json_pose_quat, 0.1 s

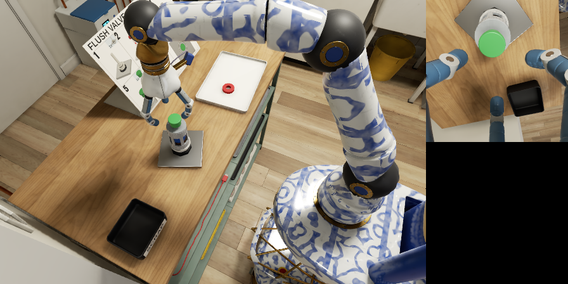R 562 53 219, 0 0 -100, -67 74 0, 70, tips 0 -43 147, 37 21 147, -37 21 147. Base. Camera 248 400 761, 26 -48 -84, -90 -44 -3
{"arm": {"position": [0.562, 0.053, 0.219], "rotation": [0.002, 0.360, -0.933, 0.001], "gripper": 0.070, "thumb": [0.000, -0.043, 0.147], "index": [0.037, 0.021, 0.147], "middle": [-0.037, 0.021, 0.147]}, "base": [0.000, 0.000, 0.000]}

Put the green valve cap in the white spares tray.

{"arm": {"rotation": [-0.001, 0.361, -0.933, -0.001], "thumb": [0.000, -0.044, 0.147], "index": [0.038, 0.022, 0.146], "middle": [-0.038, 0.021, 0.146]}}
